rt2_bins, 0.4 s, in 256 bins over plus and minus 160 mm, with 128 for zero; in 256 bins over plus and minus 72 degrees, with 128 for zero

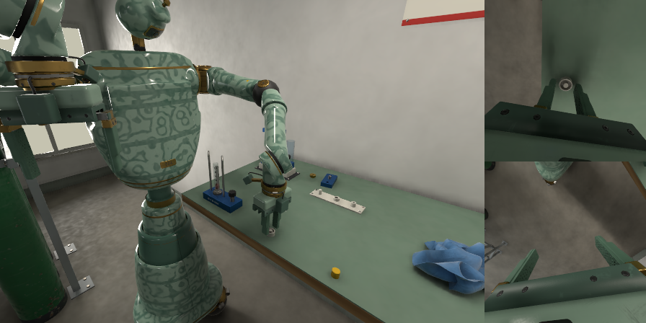R 486 -278 326, 0 0 -100, 50 87 -1, 110. L 543 125 29, -2 -1 -100, 0 100 -1, 35. Base. Camera 905 -290 467, -70 60 -39, 65 76 -1

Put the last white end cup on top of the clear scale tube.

0 128 128 128 128 128 128 0 128 129 122 128 128 128 216 128 128 128
